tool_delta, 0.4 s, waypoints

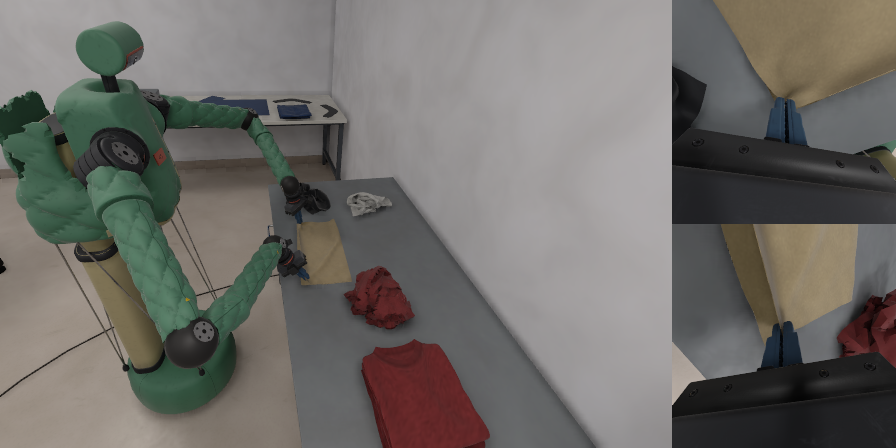R -70 982 991, 55 83 13, 81 -56 17, 2. L -128 983 1382, 20 98 4, -52 14 -84, 2. Base. Camera 1814, 3 58 81, 100 -5 0

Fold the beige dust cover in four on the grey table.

R500492507500499500516 L498502509500500500519 B500500500
